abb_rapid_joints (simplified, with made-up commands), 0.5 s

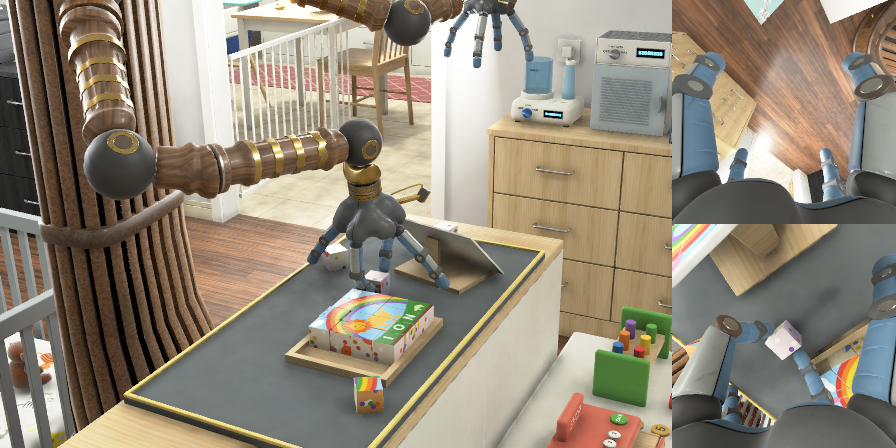R joints 57 59 -102 107 63 -79 148, 601 -168 56, 2 20 -98, -9 -98 -20, 48, tips 0 -33 179, 136 0 165, 0 35 179, -136 0 165. L joints 14 65 60 81 -58 -112 9, 575 756 289, 0 0 -100, 0 -100 0, 195, tips 0 110 179, 110 0 179, 0 -110 179, -110 0 179. Torso joints 466. Base. Camera 1180 -1656 801, -38 85 -37, 92 39 -4
T_ROB_R: MoveAbsJ [57.2,59.1,-102.2,107.2,63.0,-78.7,148.4], v10, fine, tool0;
T_ROB_R: g_MoveTo 47.8;
T_ROB_R: Set_thumb [0.0,-32.6,178.8];
T_ROB_R: Set_index [136.2,0.0,165.3];
T_ROB_R: Set_middle [0.4,34.9,179.4];
T_ROB_R: Set_ring [-136.4,0.1,165.2];
T_ROB_L: MoveAbsJ [13.8,65.3,59.8,80.7,-58.1,-112.5,8.8], v10, fine, tool0;
T_ROB_L: g_MoveTo 195.4;
T_ROB_L: Set_thumb [0.0,109.7,178.8];
T_ROB_L: Set_index [109.8,0.0,178.8];
T_ROB_L: Set_middle [0.0,-109.8,178.8];
T_ROB_L: Set_ring [-109.8,0.0,178.8];
Set_torso [466.3];
Set_base [0.0,0.0,0.0];

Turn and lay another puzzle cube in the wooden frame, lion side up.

T_ROB_R: MoveAbsJ [50.3,63.5,-101.8,109.7,61.2,-87.7,157.9], v60, fine, tool0;
T_ROB_R: g_MoveTo 47.0;
T_ROB_R: Set_thumb [0.0,-33.1,178.8];
T_ROB_R: Set_index [145.3,0.0,158.1];
T_ROB_R: Set_middle [0.0,32.9,178.4];
T_ROB_R: Set_ring [-144.6,0.1,158.6];
Set_base [0.0,0.1,0.0];
